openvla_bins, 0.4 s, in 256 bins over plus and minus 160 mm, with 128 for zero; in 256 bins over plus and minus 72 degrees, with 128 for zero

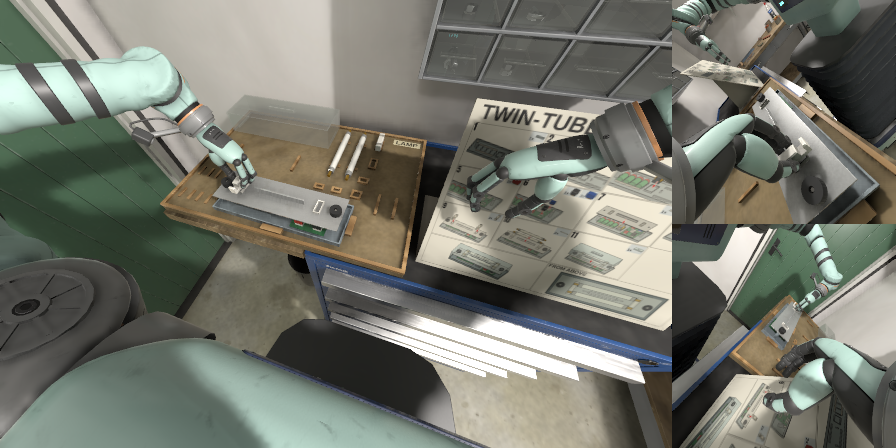R 226 -24 319, 2 55 83, -92 -32 24, 32, tips 12 17 104, 20 62 105, 5 62 105. L -209 -95 488, -2 56 83, -94 -30 18, 8, tips 12 -28 104, 20 -49 105, 5 -49 104. Base. Head 18 52. Camera 1403, -3 -55 -83

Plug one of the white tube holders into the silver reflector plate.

128 128 128 128 128 128 103 128 128 128 128 128 128 128 128 128 127 127 126 128 128 128 0 128 128 128 128 128 128 128 128 128 128 128 128 128 128
